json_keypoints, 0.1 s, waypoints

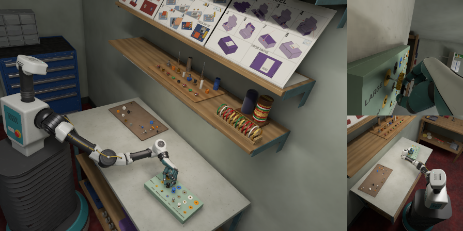R 260 -805 57, -79 -27 -55, 28 -96 7, 9, tips 15 29 124, 16 64 126, 6 44 67, -10 41 60, -22 41 54. Base. Camera -628 -1187 1189, 75 35 -57, 50 -86 13
{"arm": {"points": [355.4, -773.2, 123.2, 256.3, -790.9, 56.2, 264.5, -819.2, 58.1], "thumb": [14.8, 29.5, 124.0], "index": [15.5, 63.9, 125.9], "middle": [6.2, 44.0, 67.4], "ring": [-10.3, 41.1, 59.9], "little": [-21.8, 40.6, 53.9]}, "base": [0.0, 0.0, 0.000]}

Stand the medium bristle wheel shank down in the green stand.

{"arm": {"points": [360.9, -768.5, 143.7, 260.3, -780.0, 75.9, 271.9, -820.2, 78.5], "thumb": [14.8, 21.4, 124.0], "index": [15.5, 72.9, 125.9], "middle": [6.2, 44.0, 68.4], "ring": [-10.3, 41.1, 61.9], "little": [-21.8, 40.6, 55.9]}, "base": [-0.1, -0.1, 0.000]}
